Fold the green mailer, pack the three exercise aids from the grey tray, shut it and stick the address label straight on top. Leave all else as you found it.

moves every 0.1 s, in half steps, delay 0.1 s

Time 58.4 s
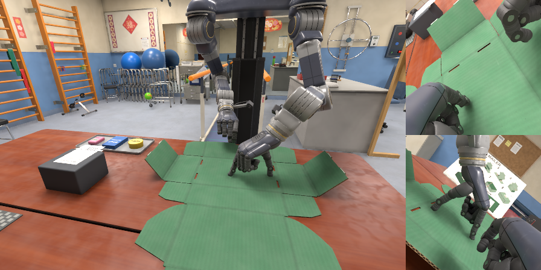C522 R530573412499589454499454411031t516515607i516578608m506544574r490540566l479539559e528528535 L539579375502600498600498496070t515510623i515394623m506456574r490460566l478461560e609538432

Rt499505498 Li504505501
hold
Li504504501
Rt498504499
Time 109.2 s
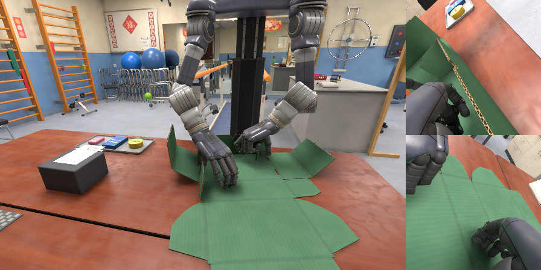C522 R515579371502600497573497432089t505492622i522597625m504595624r488590621l473592608e479538463 L546578398498600499600502493029t517483607i516422607m506456573r490460566l478461560e611546456

L494500487504466508500
L493500485504464508500m499504504
L491502484504466508500
L481504493502472505500t503496494
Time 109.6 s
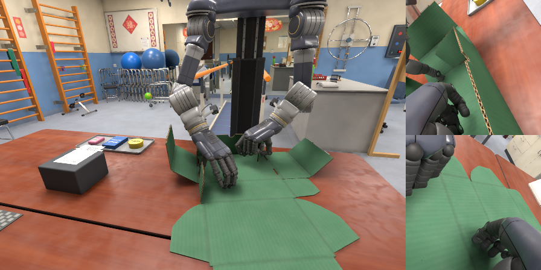C522 R515579371501600496573496432089t501493622i521597625m504596624r488590621l473592608e479538463 L546577396496600498599504514031t517485607i516422607m507456574r490460566l478461560e609547461

L471506509502482505500t503495494
L469506521505494504500
L475506529504506501500t503496495
L484504528503512499500t499502497m500499498
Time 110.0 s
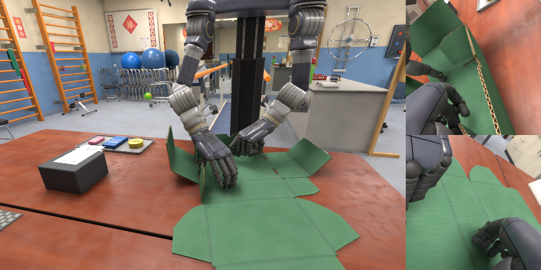C522 R515579371502600496573496432089t502493622i521597625m504596624r488590621l473592608e479538463 L540578398496600499598505521022t520478604i516422607m506459578r490460566l478461560e608547464

L487502529503516499500t498505498m501498498
L491502520500512500500t498506499m501498497
L497500508500504500500t498507499
Lt498508499m500499499
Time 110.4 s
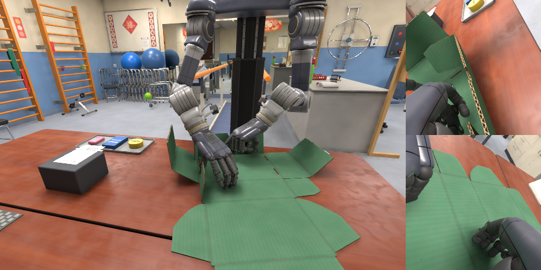C522 R515579371502600496573496432089t503493622i521598625m505596624r488590621l473592608e479538463 L537579404496600499599504512024t518479605i516422607m506457575r490460566l478461560e608547464

Lt498508499
hold
Lt499505498
L502502501
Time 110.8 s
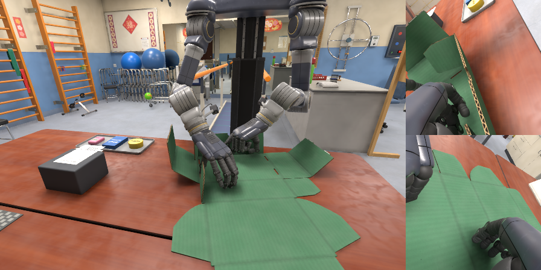C522 R515579371502600496573496432089t503493622i521598625m505596624r488590621l473592608e479538463 L537579403496600500599504512029t516484607i516422607m506457574r490460566l478461560e608547464

hold
hold
L512492485500490500500t500501498i500502500
L523482470500482500500t501496499i501505500
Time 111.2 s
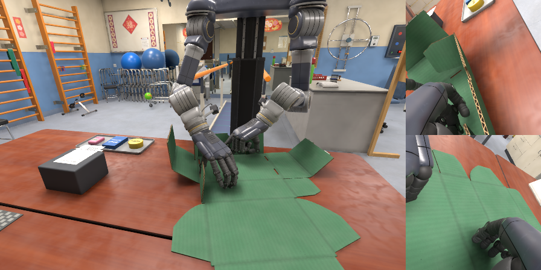C522 R515579371502600496573496432089t503493622i521598625m505596624r488590621l473592608e479538463 L538579403497600500599503513030t515484607i516422607m506456574r490460566l478461560e608547464

L539474467499484502500t501495499
L551472471499490502500t501495500i501505500
L553472487500500500500i500505500
L550474503501510498500i500505500
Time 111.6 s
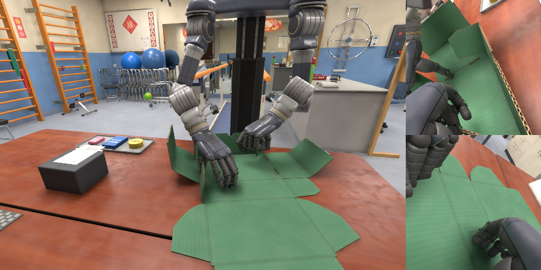C522 R515579371502600496573496432089t503493622i521598625m505596624r488590621l473592608e479538463 L547573396496600499597504523021t516479606i517428607m506456574r490460566l478461560e608547464

L539480510501512496500t500498500i500505500
L529488508501510496500t501498500i501505500
L527496508501510496500t501496500i501505500
L523498508501508496500t501496500i501505500
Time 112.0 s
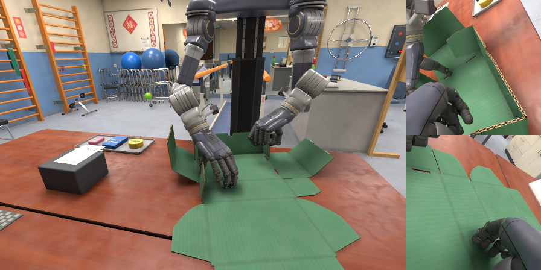C522 R515579371502600496573496432089t503493622i521598625m505596624r488590621l473592608e479538463 L555569398498600500599502515015t517476606i518435608m506456574r490460566l478461560e609547464

L517498506501506496500t500496500i500505500
R505522510 L511498504t500496500i500505500
R505518510 L510500501t500496500i500505500
R505512510 L508500501t500496500i500505500
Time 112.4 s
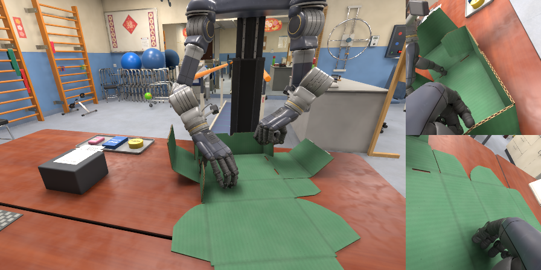C522 R515579371502600497573497432089t504493622i521598625m505596624r488590621l473592608e479538463 L559569399500600500599500511007t517471607i518441608m506457574r490460566l478461560e609547464

L506500502t500496500i500505500
L506500502t500499500i500505500
L506500502t500499499i500501499
Lt501493496i501505496m500500498r500500498l501500498
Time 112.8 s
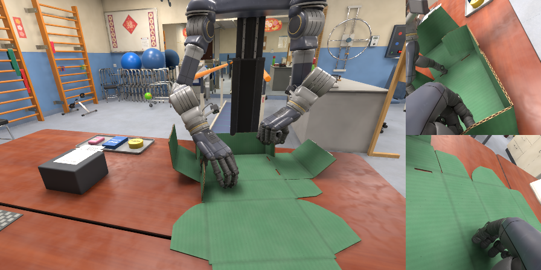C522 R515578371501600497573497432089t506494623i521597625m505597624r488590621l473592608e479538463 L560569399500600500599500511002t517468607i519446608m506456574r490460566l478461560e608547465

Lt502486493i503511492m500500497r500500497l501500497
Lt502482490i503514490m500500497r500500497
Li502510493m500500497r500500497l501500497
Lt503481489i503513492m500500497r500500497
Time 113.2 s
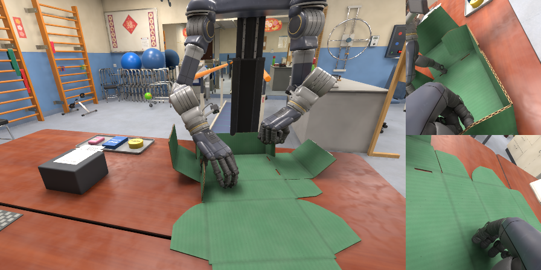C522 R515578371501600497573497432089t506494623i521597625m505597624r488590621l473592608e479538463 L560569399500600500599500511000t517465606i520451605m506455572r490460563l479461557e608547465

Lm500500497r500500497l500500498
Lm500500497r500500497l500500498
Lm500500497l500500498
R502512507506504502500 L501502496500502500500m500500497r500499497l500499498
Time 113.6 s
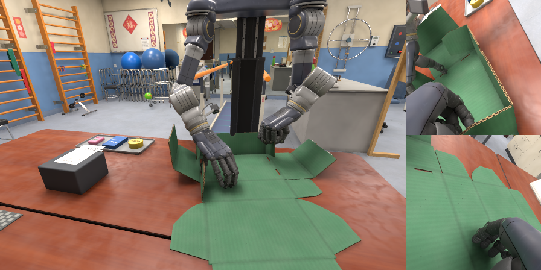C522 R515578371501600497573497432089t506494623i521597625m505597624r488590621l473592608e479538463 L560569399500600500599500511000t517465607i520451605m506454569r491460560l479461554e608547465

R500512506506508502500 L501502492500506500500
R496512505508512503500 L501500485500508500500m500500497l500499498
R494512506506516502500 L503500480498512499500i503513490r499499499
R492514506506518502500 L503498473497514501500
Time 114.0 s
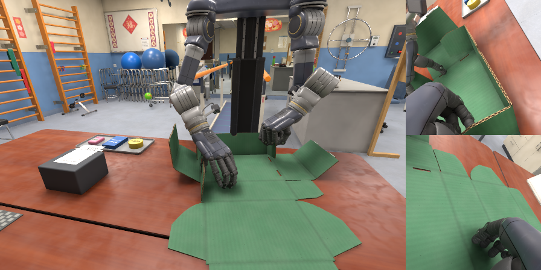C522 R515578371501600498570497428087t507495623i521596625m505598624r488590621l473592608e479538464 L561569397500600501600500506000t518465607i520451606m506453567r491459557l479460552e610547462

R490514505506520502500e499504508 L502498471499516502500e524490451
R487514506506520502500 L503500469500518500500m500501499r500498499l500499499
R487514506504520501500 L503500469500518500500
R489514507504520501500 L499498474500516500500
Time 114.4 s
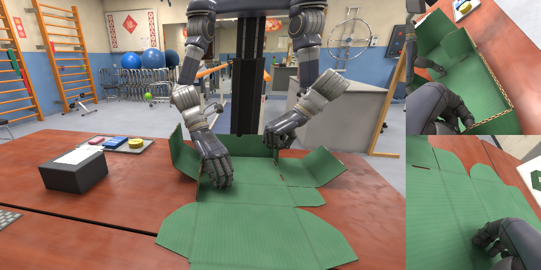C522 R513578371500600498560498420083t509499624i521596625m505598624r488590621l473592608e480539466 L561569390500600500600500492000t517465607i520451606m506453565r490458556l478459551e614545452

R490514509504516499500 L499498478500512500500m500501499
R493514508504512499500 L500498483500508500500
R493514508504510499500 L498498489498506499500
L498498495
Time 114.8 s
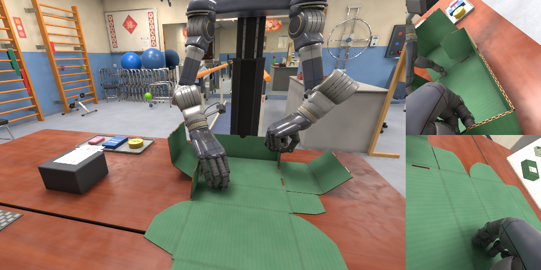C522 R511578371500600498552498414083t510499624i521596625m505598625r488590621l473592608e481540468 L562569386500600501599500483000t517465607i520451606m507454564r490457556l478458550e616542443

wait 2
Lt502485491i502510492m500500499
Rt505495500i500502500m499499501r500504501l500503499 Lt501495498i501504498
Rt505491500i500507500m499504501r500508501l500508496 Lt500501500i500499500m500500501
Rt505488499i500509499m499507501r500512500l500511495 Lt500502500i499498501m500500501
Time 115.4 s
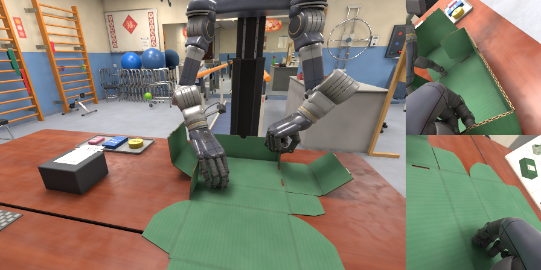C522 R511578371500600498551498414083t510500624i521596625m505599625r488591622l472593608e481540468 L561569385500600500598500482000t517465607i520451606m507454563r490457556l478458550e616542443

R497516508t506487498m499508500r500510500l499510495 Lt500504500i499497501
Rt507484496m499509500r500508499 Lt500504499i499496500
Rt508482496m500508500 Lt499510499i498485500m500501504r500502504l501502502
Rt508481495i500501500 Lt499515502i497477501m500501506r500501504l501502505
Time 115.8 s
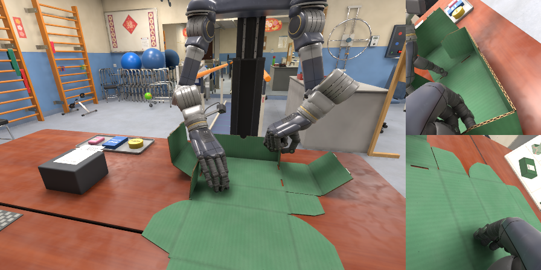C522 R511578371500600498550498414091t511499625i521605624m504604625r488604622l472604603e481540468 L561569385500600500598500482003t517470607i520448607m507454564r490457556l478458550e616542443

Rt508481494m500506500 Lt498514503i497479501m500500506r500502507l500501504
Rt507481494 Lt498507500m500501505l500501506
Rt506483493 Lt499501499m500501504r500499503
Rt500499499m499502500 Lt501499498r500500502
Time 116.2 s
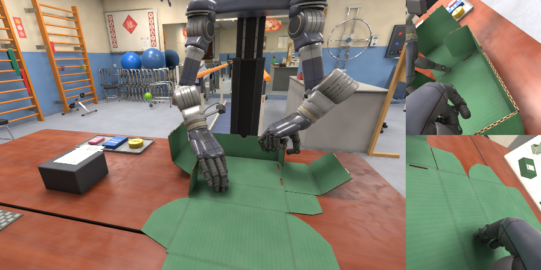C522 R511578371501600498550498413096t518482621i521605625m504609625r488606621l472605602e481540469 L561569385500600500598500482030t515485609i516424608m507455571r490460563l478461556e616542443

Rt497506502m499500500 Li500499500m500500502r500500502
Rt498509504m499500501 Ll500500501
Rt498509504m500499501
Rt498508503
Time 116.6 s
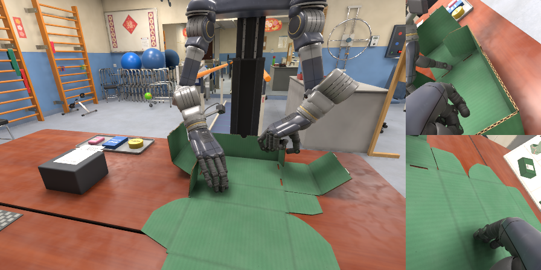C522 R511579372501600497550497413096t519482621i521604625m504609624r488606621l472605602e481541469 L561569385500600500598500482030t516484607i516422608m507456574r490459565l478461559e616542442

Rt496507502m500498501 L500498500
Rt496507502 L504486499
Rt495507502m500497502 L511472500
L511454500
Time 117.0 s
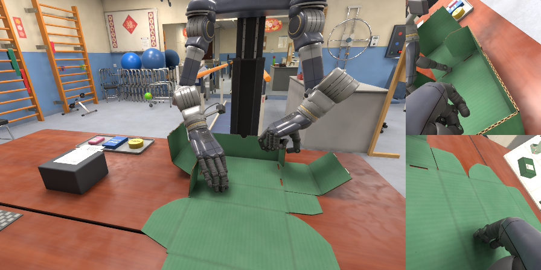C522 R511579372501600498550497413096t517486623i521604625m504609624r488606621l472605602e481541469 L562568385500600500598500482030t516484607i516422608m507456574r490459566l478461560e616541442

R501508504m500496502 L507440492
R502490507506496502500t498504501 L510444465501494503500
R507472509506492502500m500495501 L513458434502486505500
R516472514502482501500t501499500m500497500 L514478414500482506500
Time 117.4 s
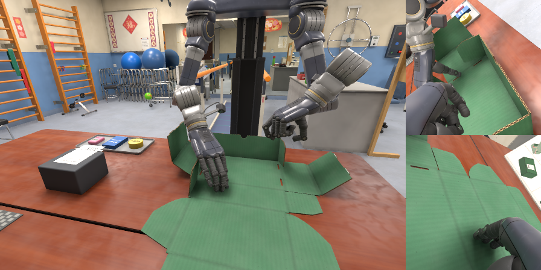C522 R511578372501600499550499414096t513491624i521604625m504607626r488606621l472605602e481540468 L564556381499600500599501484030t516484607i516422608m507456574r490459566l478461560e617538436

R524486523500472500500t502496499m500501499 L515496405499482508500
R527494527500466500500 L515506404499480508500
R527498527500466500500 L515512404500480506500
R527500525500468500500 L516532412498482506500
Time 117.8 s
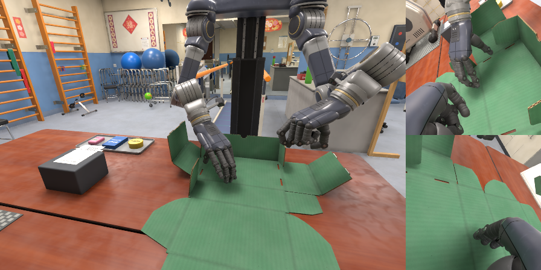C522 R516574376500600500566499425096t515489623i521604625m504606626r488606621l472605602e480540467 L566554360494600501600506499030t516484607i516422608m507456574r490459566l478461560e618531424

R527500525500468500500 L517556428498484506500
R527498527500466500500 L518580455
R527498527500468500500 L516592480497496501500
R525500524502470501500 L512588496
